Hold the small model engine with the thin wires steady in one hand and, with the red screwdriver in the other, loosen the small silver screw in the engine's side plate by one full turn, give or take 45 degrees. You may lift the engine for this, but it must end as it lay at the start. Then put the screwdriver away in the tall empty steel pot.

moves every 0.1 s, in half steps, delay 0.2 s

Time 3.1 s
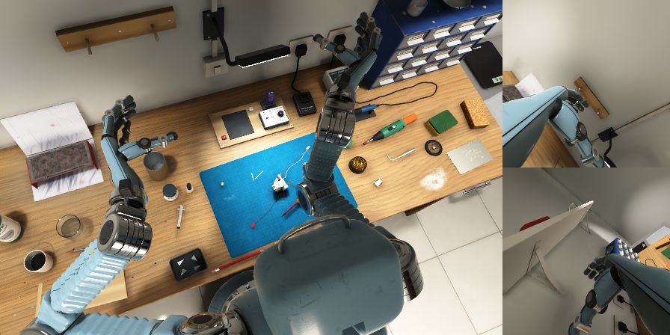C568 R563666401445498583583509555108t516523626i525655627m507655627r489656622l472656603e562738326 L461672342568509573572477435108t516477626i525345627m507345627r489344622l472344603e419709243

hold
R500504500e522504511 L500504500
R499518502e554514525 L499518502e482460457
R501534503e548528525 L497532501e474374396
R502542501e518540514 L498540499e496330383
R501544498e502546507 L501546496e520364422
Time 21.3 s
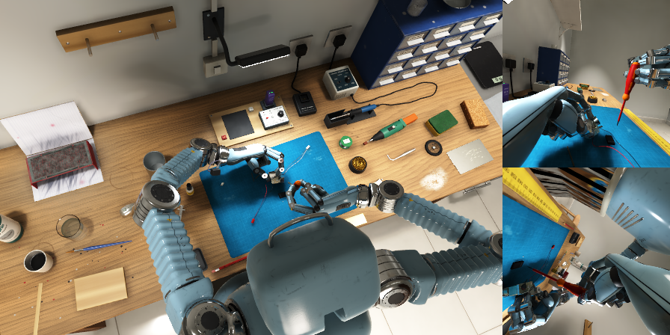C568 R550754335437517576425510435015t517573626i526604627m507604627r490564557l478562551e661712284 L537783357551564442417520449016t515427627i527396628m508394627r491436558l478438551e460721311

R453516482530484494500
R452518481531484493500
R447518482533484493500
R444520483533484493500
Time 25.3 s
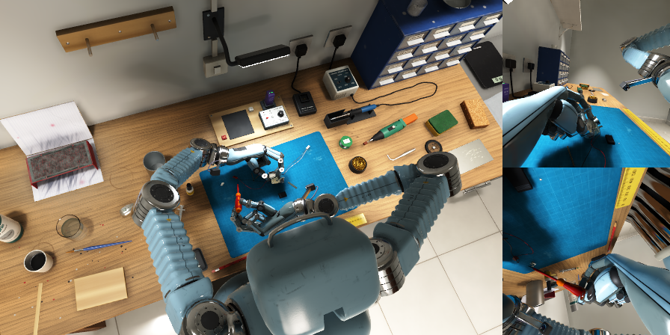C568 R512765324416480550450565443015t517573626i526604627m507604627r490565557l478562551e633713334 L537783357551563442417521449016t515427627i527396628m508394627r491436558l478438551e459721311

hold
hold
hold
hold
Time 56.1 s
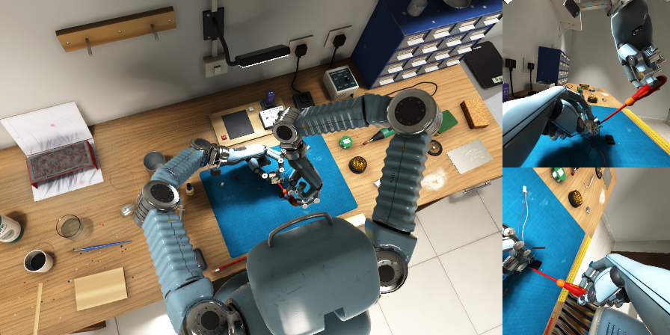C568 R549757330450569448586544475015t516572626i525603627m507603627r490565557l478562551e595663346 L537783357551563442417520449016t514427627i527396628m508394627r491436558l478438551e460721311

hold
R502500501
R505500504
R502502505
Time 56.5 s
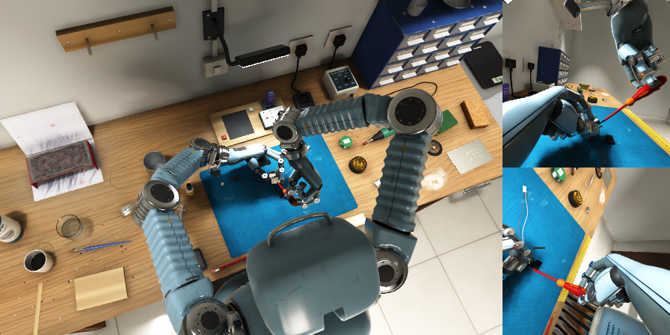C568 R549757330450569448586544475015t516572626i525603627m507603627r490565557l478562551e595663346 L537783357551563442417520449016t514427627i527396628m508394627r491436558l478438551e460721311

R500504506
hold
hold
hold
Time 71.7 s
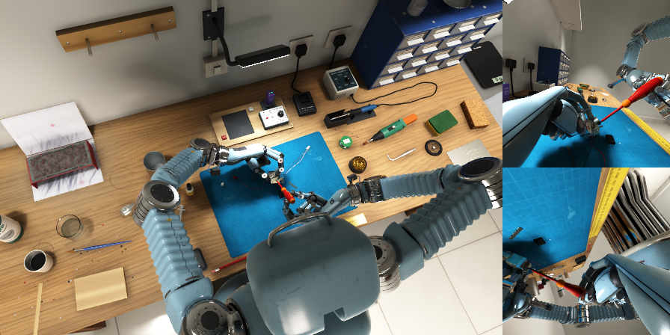C568 R548760329415474546447546428015t516572626i524603627m507604627r490565557l478562551e645689321 L537783357551564442417520448016t514427627i527396627m508393628r491436558l478438551e460722311

hold
R507478483500494494500
R514458469503486486500
R513462473507480483500
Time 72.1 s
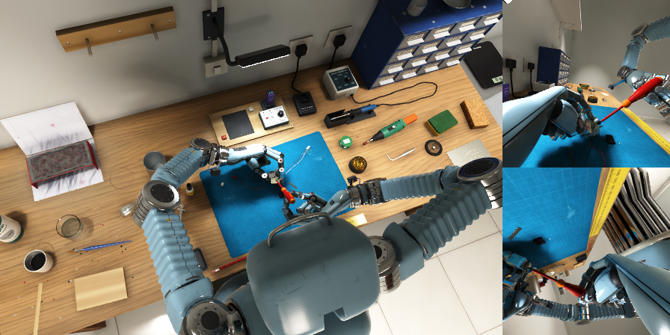C568 R549760329415473545447546428015t516572626i525603627m507604627r490565557l478562551e645690321 L537783357551563442417520448016t514427627i527396627m508393628r491436558l478438551e460722311

R507478488506476479500
R503486497507474477500
R496490499508478479500
R469502497508490484500
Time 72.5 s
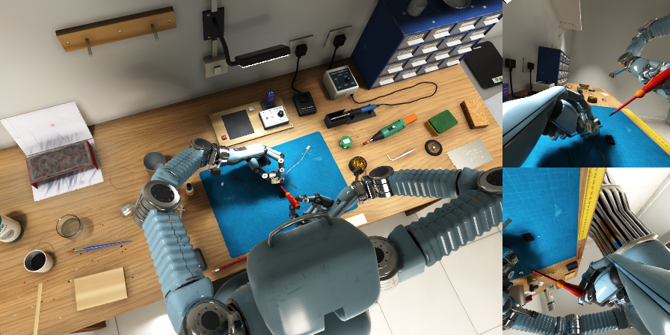C568 R551754324406485531466556424015t516572626i525603627m507604627r490565557l478562551e649682312 L538783357551563442417520449016t514427627i527396627m508393627r491436558l478438551e460722312

R437516497508502490500
R415524497508514501500
R411530498508522507500
R418530496508522507500
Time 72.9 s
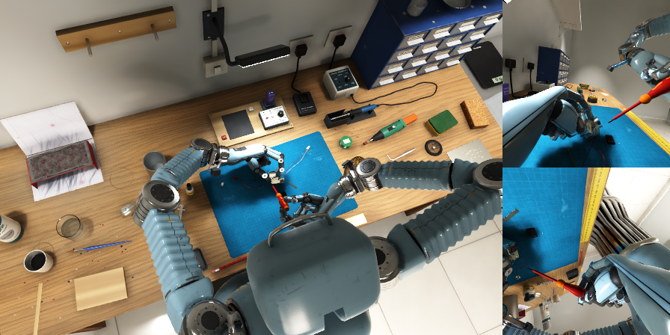C568 R538756323404492528473564427015t516572626i525603627m507604627r490565557l478562551e644684320 L537783357551563442417520449016t514427627i527396627m508393627r491436558l478438551e460721311

R424530496506522507500e475578542
R429530496506520507500e485606522
R431530497506520507500
R434526498504520506500
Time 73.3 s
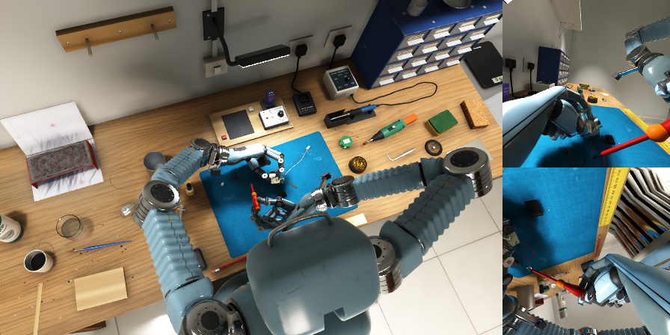C568 R523761324410485541460565435015t516572626i525603627m507604627r490565557l478562551e639695329 L538783357551563442417520449016t514427627i527396627m508393627r491436558l478438551e460721311

R459514501503514503500
hold
hold
hold
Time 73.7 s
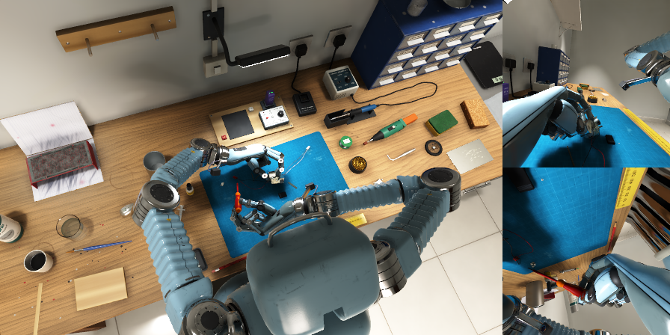C568 R512765324416481550451565442015t516572626i525603627m507604627r490565557l478562551e638722327 L538783357551563442417520449016t514427627i527396627m508393627r491436558l478438551e459722312

hold
R533482491496494500500
R562466483494488500500
R554470487496490500500
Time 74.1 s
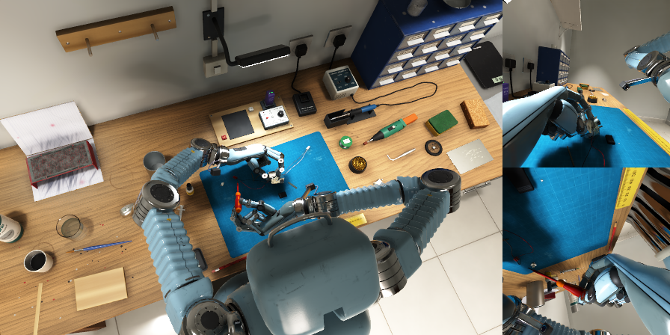C568 R513765324415481550451565442015t516572626i525603627m507604627r490565557l478562551e638722326 L538783357551563442417520449016t514427627i527396627m508393627r491436558l478438551e459722312

R535480492497494501500
R526484493497494501500
R524486492498494499500e493442506
R524486494498494499500e480428518 Le502500501
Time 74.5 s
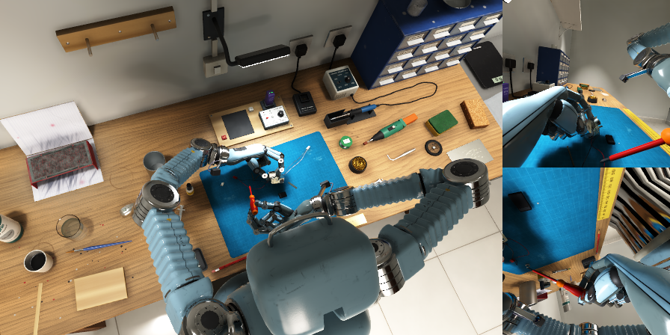C568 R524759321412483544455563436015t516572626i525603627m507604627r490565557l478562551e643700325 L538783357551563442417520449016t514427627i527396627m508393627r491436558l478438551e459722312

R527484496498496499500e479426511 L500506496502498501500
R543474495496494499500e498428482 L502504490510494502500
R558464488496490500500e528440444 L502502484519490505500
R567460483495488502500e549462414 L504502480525488508500
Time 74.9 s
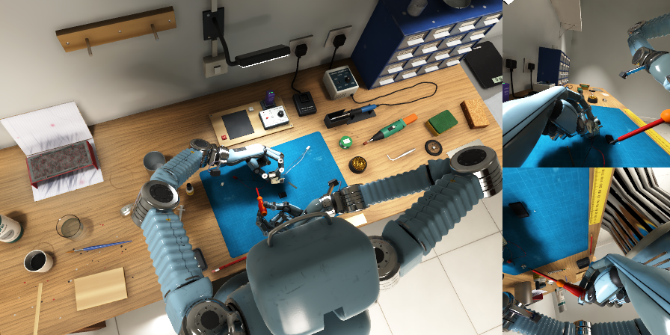C568 R530756320411484542458562434015t516572626i525603627m507604627r490565557l478562551e640689327 L537783357552564444417521448016t514427627i527396627m508393627r491436558l478438551e459721311

R573460483494486500500 L505500481526488506500
R575460484492484499500e548488388 L504500480526488506500
R575460484493486497500e533488399 L504502480528488506500
R556474488494490498500 L505502482528488506500
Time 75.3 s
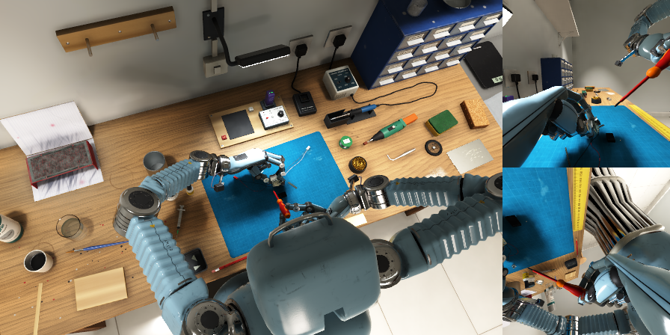C568 R545747316407485534464559427015t516572626i525603627m507604627r490565557l478562551e650679309 L539783354554575461421528445016t514427627i527396627m508394627r491436558l478438551e449719306

R524488494 L505502482528488506500
R502498501 L506504485526488506500
L506506485526488506500t503486495r499499499
Rt503513495i499490497m499491496 L506506485528488506500t503485494i498510498
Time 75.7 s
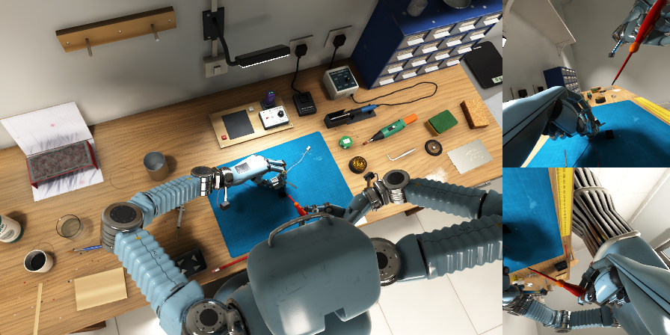C568 R554742313405487529469556423015t516572626i525603627m507604627r490565557l478562551e654677294 L540784351552584485425537445016t514427627i527396627m508394628r491436558l478438551e440725296

L506508485527490508500
L506510485527492508500
L507512488527494508500
L506512490526496510500
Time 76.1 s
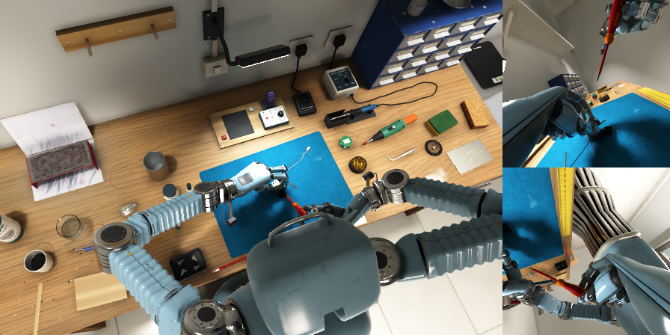C568 R554743313405487529469556423015t517572626i525603627m506603627r490565557l478562551e654677294 L541786349547588507427544448016t515427627i527396628m508394628r490435557l478438551e437735286

L506510490525498512500
L505508493518500509500
L501508496
hold
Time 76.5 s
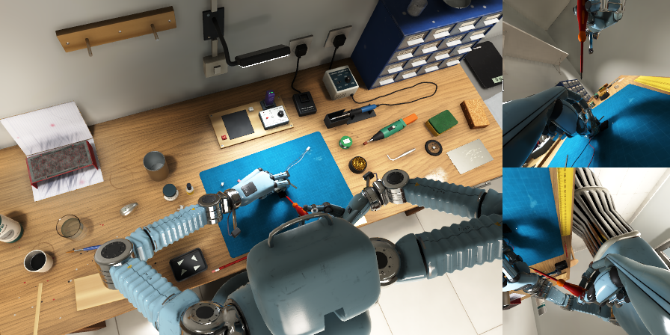C568 R554743313405487529469556423015t517572626i525603627m506603627r490565557l478562551e654677294 L542788347541588523424547454016t515427627i527396628m508394628r490435557l478438551e437741280

hold
L500500500500500500500
hold
hold
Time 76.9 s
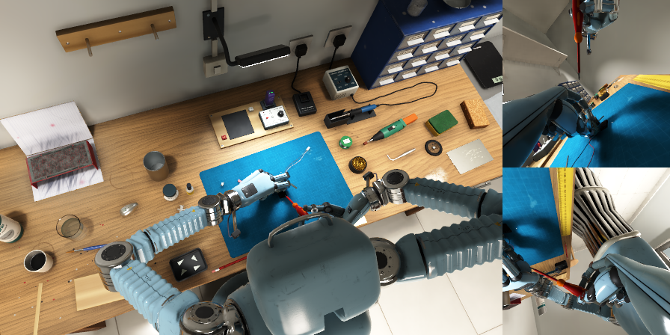C568 R554743313405487529469556423015t517572626i525603627m506603627r490565557l478562551e654677294 L542788347541588525424548455015t515427627i527396628m507394628r490435557l478438551e437743279

hold
Rt501514495m500492498 L500500500500500500500
hold
hold
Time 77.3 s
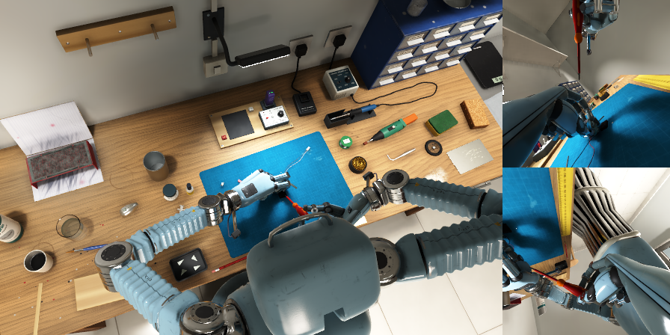C568 R554743313405487529469556423015t517572626i525603627m506603627r490565557l478562551e654677294 L542788347541588525424548455015t515427627i527397628m507394628r490435557l478438551e437743279

hold
hold
Lt502489497i498506498m499508497r500500502l501500502
Lt501501501i499497499m499498499r500503505l501501505
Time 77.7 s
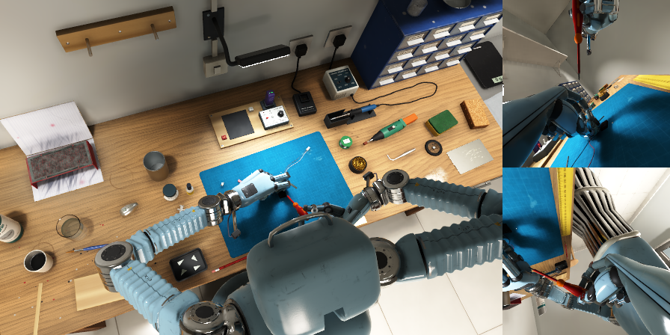C568 R554743313405487529469556423015t517572626i525603627m507603627r490565557l478562551e654677294 L542788347541588525424548455015t515427627i527397628m507394628r490435557l478438551e437743279

Lt500514502i500489500m500490500r500501511l501501507
Lt500512500i500487500m500488500r500501511l502501509
Lt501508499i499489500
Lt500503500i499495500r500500503l501501504
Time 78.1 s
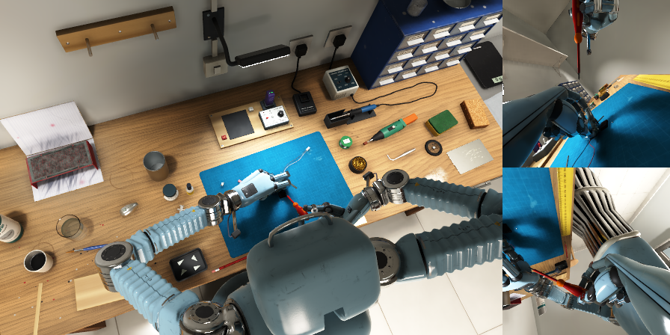C568 R554743314405487529469556423015t517572626i525603627m507603627r490565557l478562551e654677294 L542788347541588525424548455028t516434628i526390627m507389627r490437565l478439557e437743279

Lt500501500i499499500m500499500r500500502l501500502
Lt500501499
Lt501499496i500501500m500501500
Lt500499498
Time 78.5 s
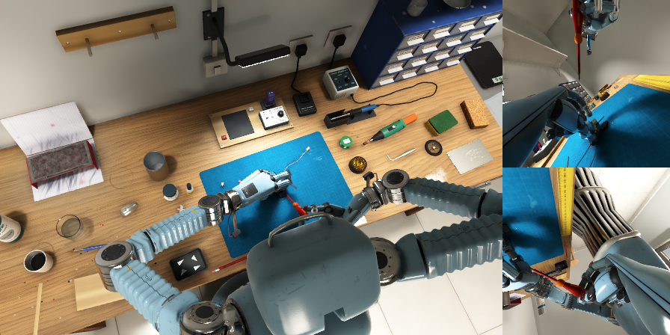C568 R554743314405487529469556423015t517572626i525603627m507603627r490565557l478562551e654677294 L542788347540588525424548455041t516440628i525382627m507382627r491437572l479440563e437743279

Lt500499500
hold
hold
hold
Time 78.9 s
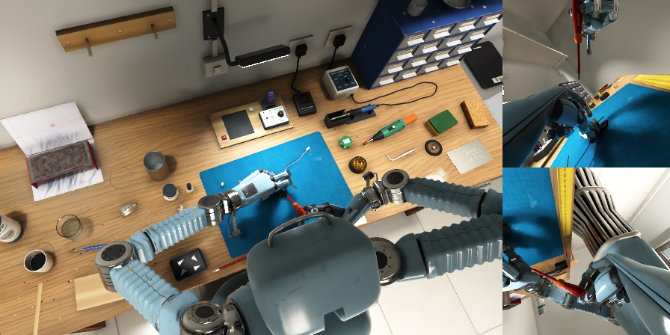C568 R554743314405487529469556423015t517572626i525603627m507603627r490565557l478562551e654677294 L542788347541588525424548455039t516438627i525383627m507383627r491437572l479439563e437743279

hold
hold
hold
hold
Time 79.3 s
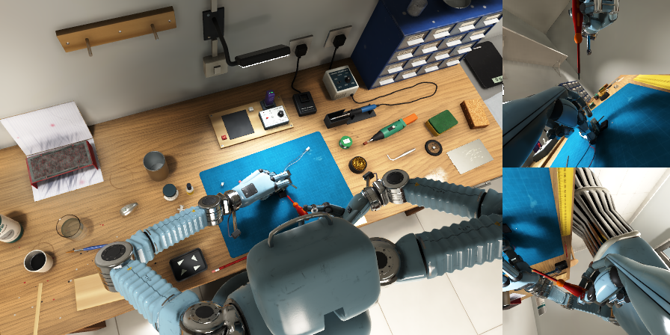C568 R554743314405487529469556423015t517572626i525603627m507603627r490565557l478562551e654677294 L542788347541588525424548455039t516439627i525383627m507383627r491437572l479439563e437743279

hold
L498498499
L490476494497500501500
L478450489497498503500
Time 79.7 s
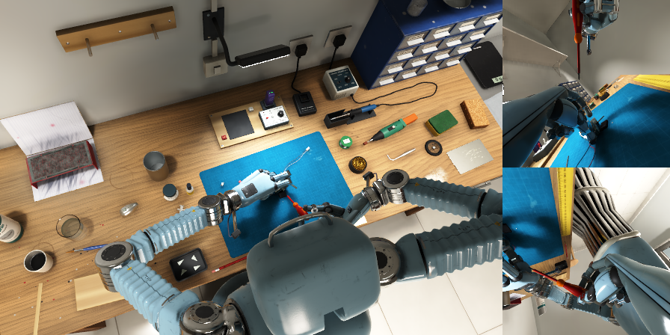C568 R554743314405487529469556423015t517572626i525603627m507603627r490565557l478562551e654677294 L542788347541588525424548455039t516439627i525383627m507383627r491437572l479439563e437743279

L469444492496492505500
L464452499493482508500
L464472510489476511500
L466492515487472510500
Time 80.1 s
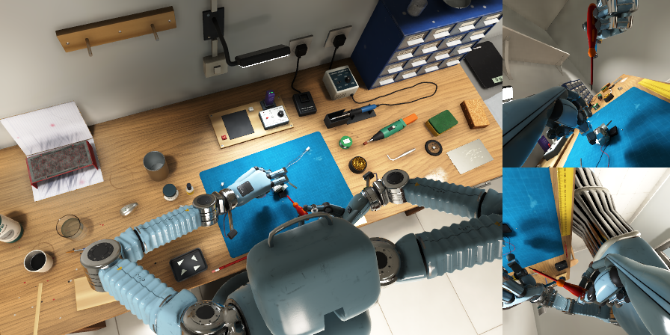C568 R554743313405487529469556423015t517572626i525603627m507603627r490565557l478562551e654677294 L536778346537590524425544450039t516439627i525383627m507383627r491437572l479439563e432735278

Rt500514495 L466504517487470512500
L466506517487470512500
L466504517489470513500
L467504517489470513500
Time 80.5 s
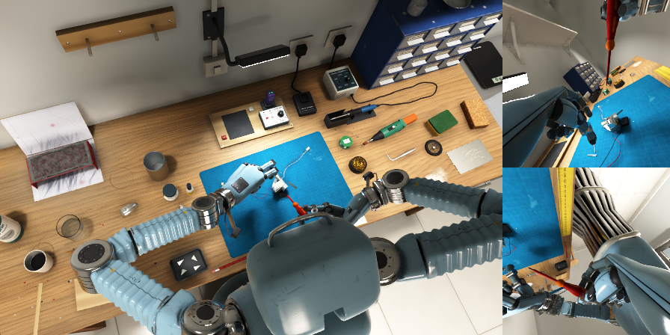C568 R554743314405487529469556423015t516572627i525603627m507603627r490565557l478562551e654677294 L528777349523595521435532431039t516439627i525383627m507383627r491437572l479439563e428730277

L466510517487472512500
L464518516484472513500e507488522
L463530513482474514500
L463540512480476512500
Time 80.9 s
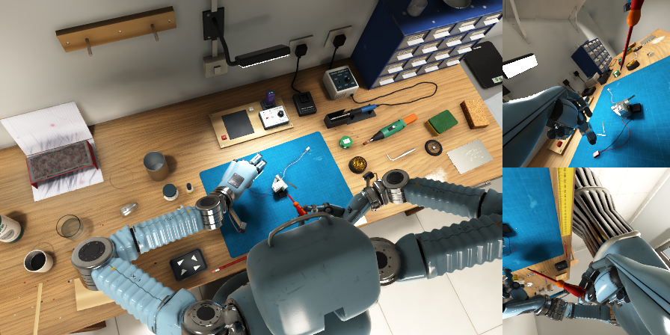C568 R554743313405487529469556423015t515572627i525603627m507603627r490565557l478562551e654677294 L519779352510598515450518415039t516439627i525383627m507383627r491437572l479439563e429729278

L473530509486484508500
L490510503494494504500
hold
hold
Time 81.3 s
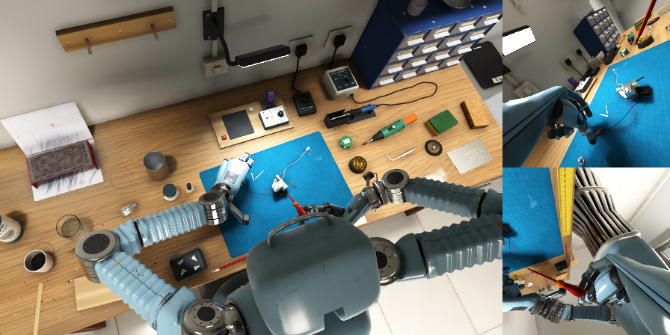C568 R554743314405487529469556423015t515572627i525603627m507603627r490565557l478562551e654677294 L512786354501600504463505407039t516439627i525383627m507383627r491437572l479439563e431728282

L503506499500516500500
L503512497498530499500
L501518498498530499500
L501520498498524499500
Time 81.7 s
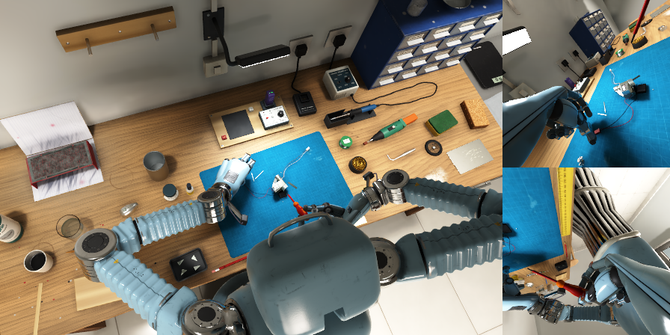C568 R554743313405487529469556423015t515572627i525603627m507603627r490565557l478562551e654677294 L513787354501600504455504411039t516439627i525383627m507383627r491437572l479439563e430726283

L501512498501514498500
L500504500
L500500500500500500500
hold
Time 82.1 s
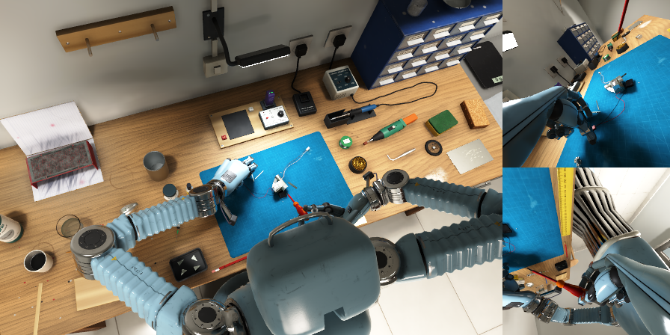C568 R554743314405487529469556423015t515572627i525603627m507603627r490565557l478562551e654677294 L513790354502600503443504418039t516439627i525383627m507383627r491437572l479439563e429722284

L500500500
L500502500
L498504499
Rt503514494 L500506500
